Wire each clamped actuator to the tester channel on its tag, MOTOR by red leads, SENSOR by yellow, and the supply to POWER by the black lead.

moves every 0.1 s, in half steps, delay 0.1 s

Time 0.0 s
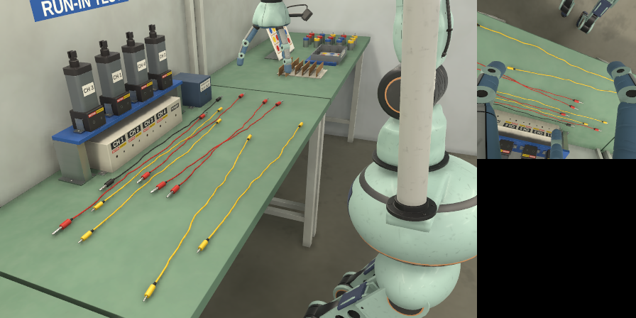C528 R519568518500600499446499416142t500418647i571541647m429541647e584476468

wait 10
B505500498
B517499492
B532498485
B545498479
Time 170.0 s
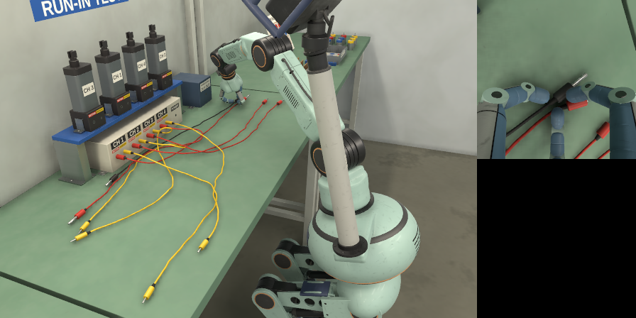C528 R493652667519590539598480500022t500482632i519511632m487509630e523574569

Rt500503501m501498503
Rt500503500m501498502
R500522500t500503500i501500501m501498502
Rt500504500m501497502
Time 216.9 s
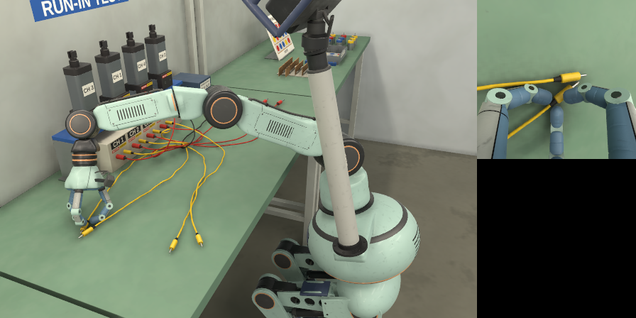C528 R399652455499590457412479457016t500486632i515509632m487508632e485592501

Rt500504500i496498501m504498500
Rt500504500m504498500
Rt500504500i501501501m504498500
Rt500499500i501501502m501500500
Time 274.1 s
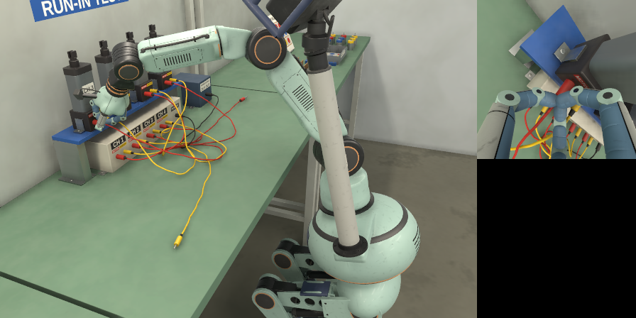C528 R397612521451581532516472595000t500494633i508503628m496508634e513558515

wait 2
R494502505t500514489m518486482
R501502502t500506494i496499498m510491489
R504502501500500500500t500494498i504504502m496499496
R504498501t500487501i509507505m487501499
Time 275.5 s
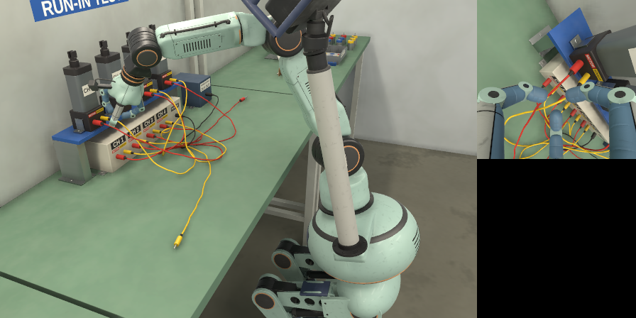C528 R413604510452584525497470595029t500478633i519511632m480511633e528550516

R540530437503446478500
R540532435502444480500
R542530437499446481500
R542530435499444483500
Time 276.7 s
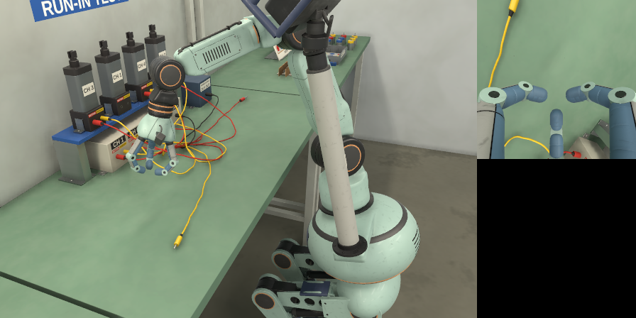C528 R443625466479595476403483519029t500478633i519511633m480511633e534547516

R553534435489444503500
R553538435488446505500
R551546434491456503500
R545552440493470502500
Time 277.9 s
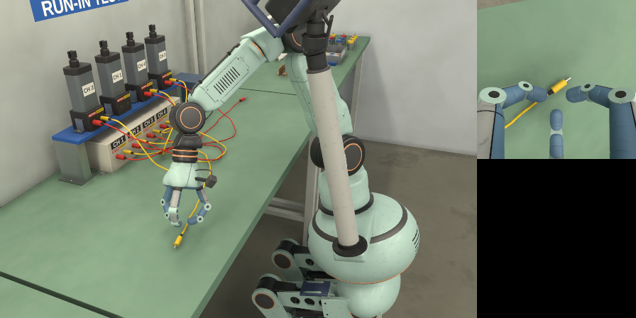C528 R462644441492591459406479473029t500478633i519511633m480511633e531548512

R494540492500506500500
R495532494500506500500
R499524498
R500520500t500505500i496497500m505497500
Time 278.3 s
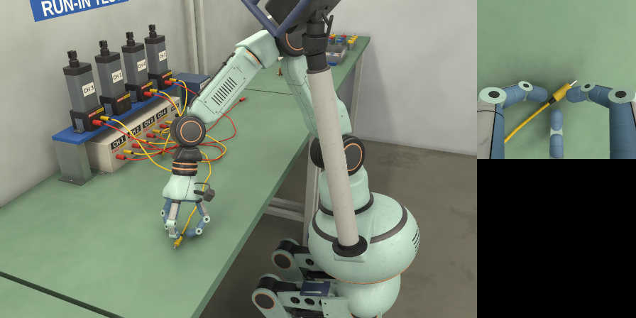C528 R461652440490591459405479476028t500479632i519511633m481511632e527550510

R500514500
R500514500
Rt500502501i496498500m503497501
Rt500502501m503497500
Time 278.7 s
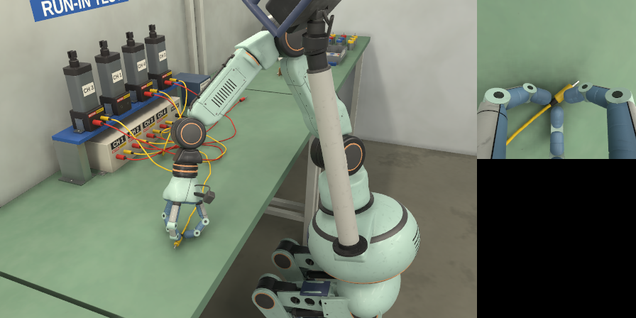C528 R461652440490591459405479476018t500484632i517509632m486509632e527550510

Rt500503501i496498501m503497501
Rt500503501m503497500
Rt500503501m504498500
Rt500503500i497498501m504498500
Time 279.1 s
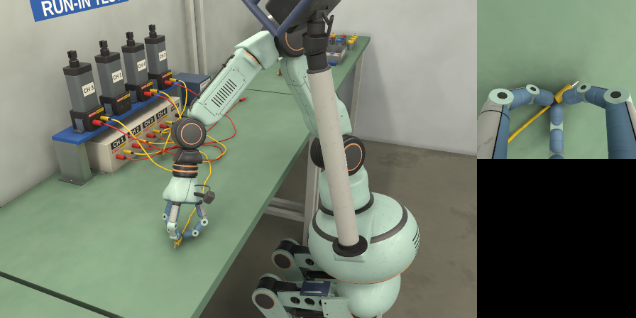C528 R461652440490590459405478476011t500488632i515508631m490506632e527550510

Rt500504500i501501501m504498500
Rt500499500i500500501m501499499
Rt500502499i497498500m503497497
R501510498t500502498i495497499m504496496
R501500498
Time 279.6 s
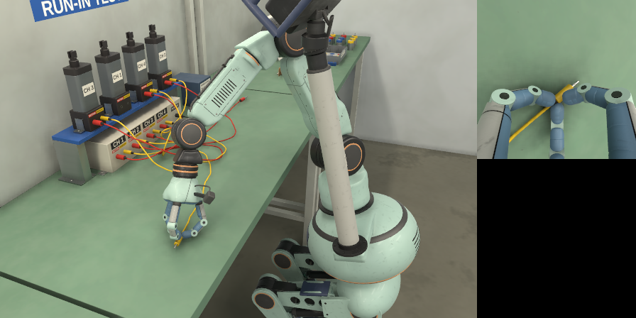C528 R461652440490590459405479476009t500489632i515508630m492506632e527550510

R501490498t500502499i496498500m504497497
R501478498
R502466501t500501499i500500501m503498498
R500458500
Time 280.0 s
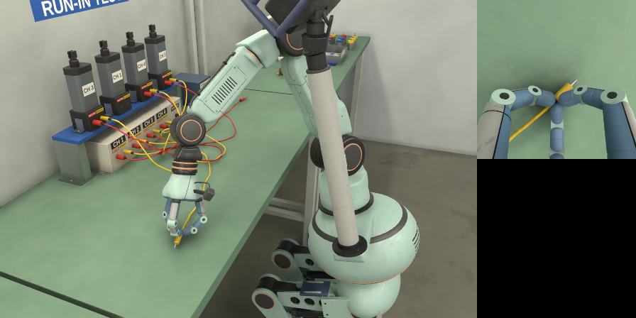C528 R461648440490591459405479476006t500489632i511506630m492506632e529549511

R500458500t500502499m503497498
R500474500
R500490500
hold
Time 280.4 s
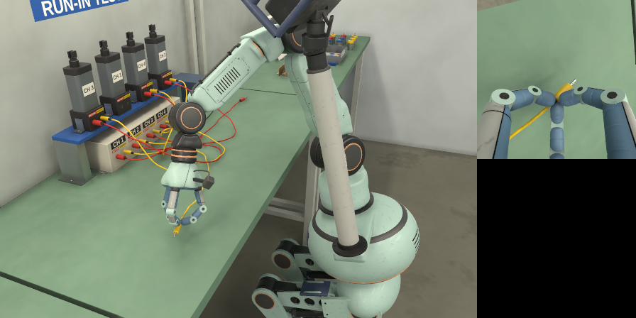C528 R461642440490591459405479476006t500489632i512506630m492506632e531548512

hold
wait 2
R499474504t500503499i499500500m504497497
R495448515500506500500t500506497i495497497m508494494
R482446553502526499500t500509494i491495494m512492490
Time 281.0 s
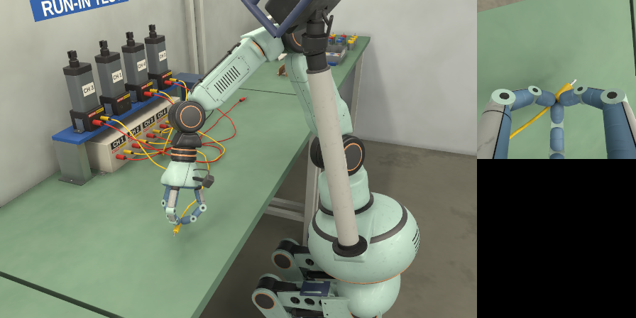C528 R460636441489591459405479478006t500490632i511506630m492506633e533547514

R469460589505546497500t500509494i491495494
R461466609505558497500t500509494m512491489
R462470614505560497500t500510493i493497496m514489488
R465470617505560497500t500511492i492496495m515488486
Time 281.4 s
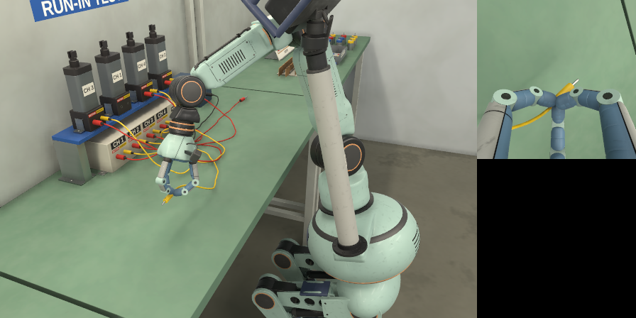C528 R453629460479592467402481510001t500491632i507503627m493507633e541545520

R466470619504560499500t500513491i490495493m517487484
R466470621504560501500
R468470620504562501500
R472470619503562503500i489495492m517487483
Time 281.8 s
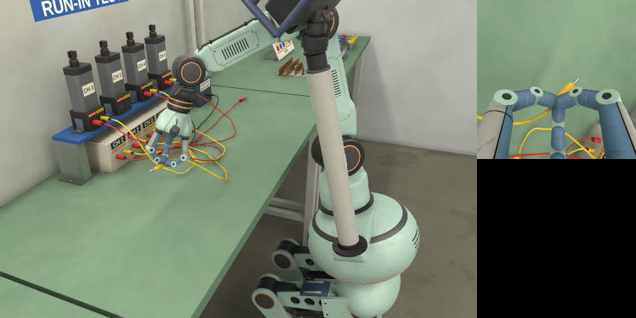C528 R446622487468593481416481552000t500492632i507503628m494507633e548543523

R475472618503560505500
R476470620502560507500
R476470620503560509500
R480470621503562509500t500513490m517486483
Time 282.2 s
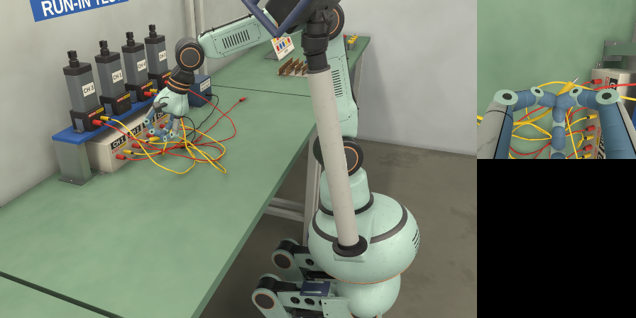C528 R440616513460591499448478583000t500492632i507503628m495507633e551543523

R483470620501562511500
R483472620502562513500
R478478615502558513500
R458494598503544511500i488495492
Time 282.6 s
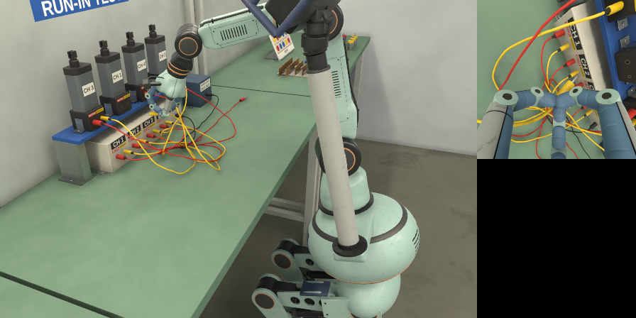C528 R436609540456588519492475597000t500492632i507503628m495507633e549543522

R435512577502526507500
R433520551
R445520529
R471512512
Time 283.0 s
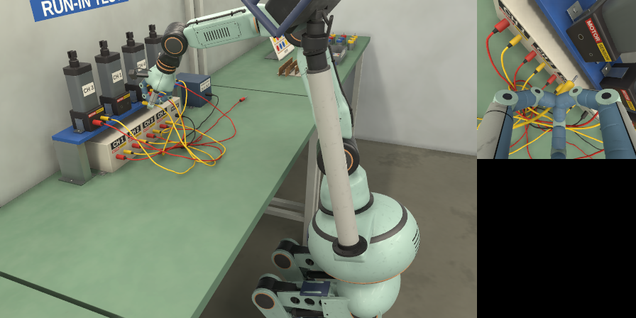C528 R424611555457586526509475596000t500492632i507503628m495507633e535547524

Rt500512492i490496494m515487485
R500500500501500502500t500510494i493497496m512488488
hold
Rt500510493i492497495m513488487
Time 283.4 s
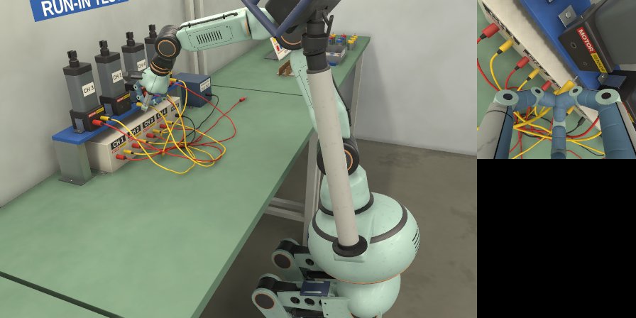C528 R422612556456586527509474596000t500492633i507503629m495507634e535547524

hold
hold
hold
hold
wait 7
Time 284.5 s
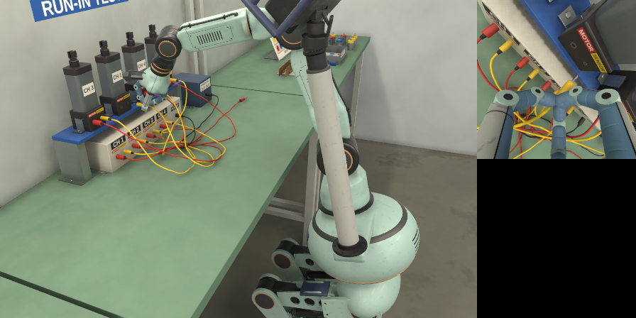C528 R421612556456586527509474596000t500492633i507503629m495508634e535547524

hold
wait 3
R489500503499502498500
R477500506497504495500
R475502505499504496500
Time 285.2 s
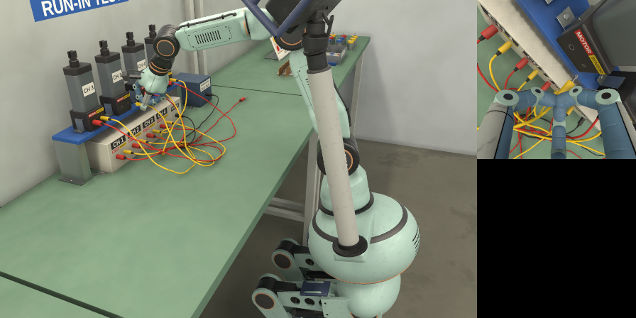C528 R419612556458587527510475596000t500492633i507503629m495508634e531549525

R482502505
R488500505
R490500505
hold
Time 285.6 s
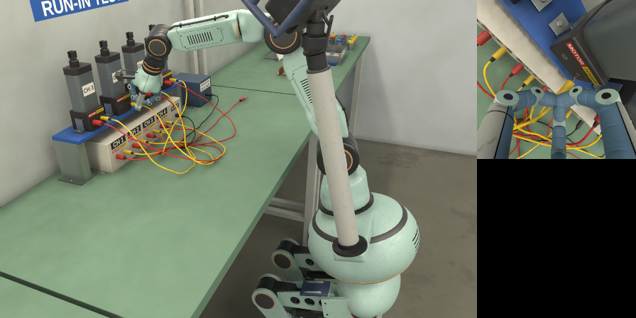C528 R416613557459587527511475596000t500492633i507503629m495508634e527551525

R498500501
hold
hold
R495500503501500504500
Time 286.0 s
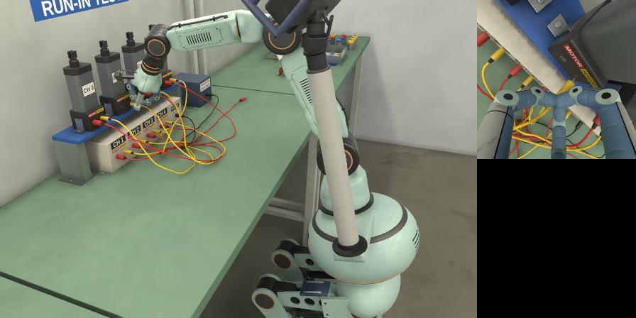C528 R416613557458587527511475596000t500492633i507503629m495508634e527551525

R491500503505500512500
R491500503507500517500
R491500503507500517500
R484498506505500512500t500511492i491496494m514487486
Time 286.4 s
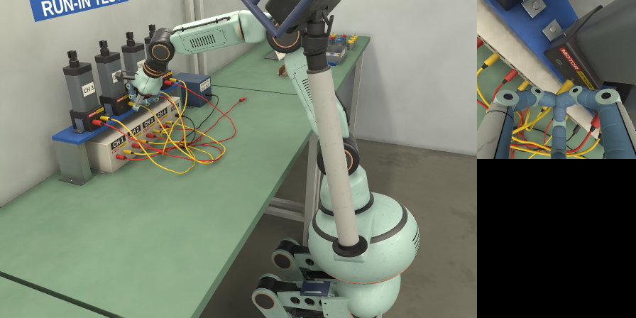C528 R414612558450581531514472595000t500492633i507503629m495508634e530549525

R476500510t500512491i489495492m515486484
R481502509t500513490i488494491m517485482
Rt500514490i487494491
hold
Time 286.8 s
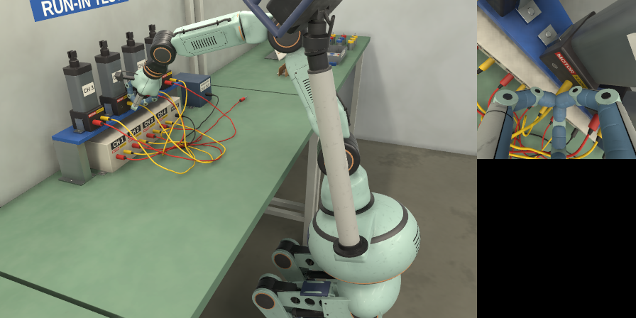C528 R413612559449580532514471595000t500492632i507503629m495508634e530550525

hold
R493500504t500512491i489495492m516487484
R500500500t500503496i497500498m505494492
R502500499t500492499i506505502m493501497
R504498499t500488500i510507503m488504498
R512482495t500487502i510507504m487504500
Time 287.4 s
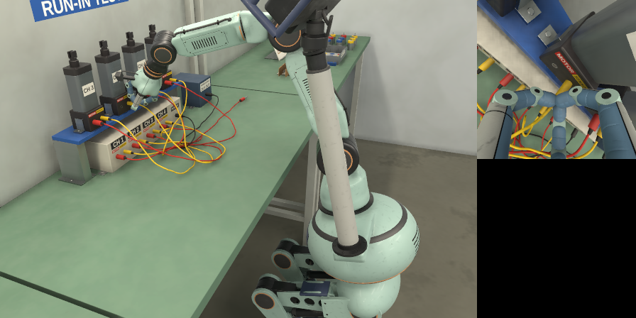C528 R413612559448580532514471595005t500489631i509504629m493508632e531549525

R521466492t500493501m490502501
R540456485t500498500m496500501
R560456489499504498500t500499499i502502500m497500500
R566468530497518497500t500499500m499501500
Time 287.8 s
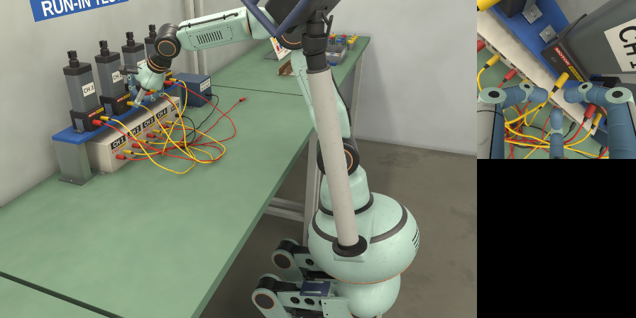C528 R422603556449580532515472595025t500479632i518510633m482510632e540545523

R562484577493534494500
R557496603492542491500
R554500610492546493500
R554502612493544494500
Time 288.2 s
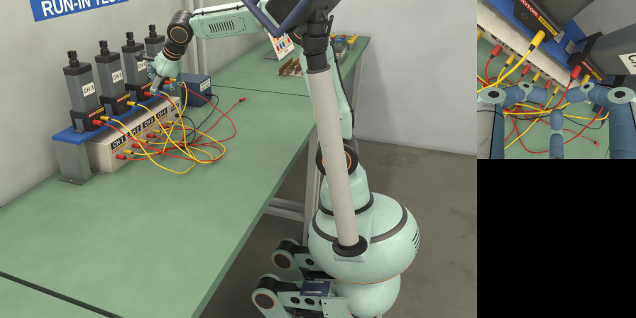C528 R434601573461583539537475590027t500478633i518511632m481511632e541545524

R556506611493544494500
R564514605495544494500
R574526595495542494500
R587542572497536497500
